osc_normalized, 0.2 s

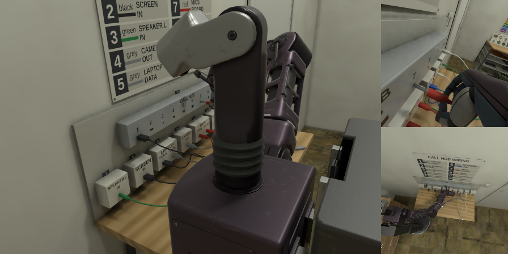R 416 -611 1057, 41 -3 -91, -7 -100 1, 2, tips 14 29 90, 15 49 91, 5 38 53, -8 36 47, -18 35 43. Base. Camera -82 302 1422, 51 -76 -40, -84 -54 -5

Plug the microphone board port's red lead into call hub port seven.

[0.022, 0.001, 0.002, 0.000, 0.000, 0.000, 1.00, 0.000, 0.000, 0.000, 0.000, 0.000, 0.000, 0.000, 0.000, 0.000, 0.000, 0.000, 0.000, 0.000, 0.000, 0.000, 0.000, 0.000, 0.000]
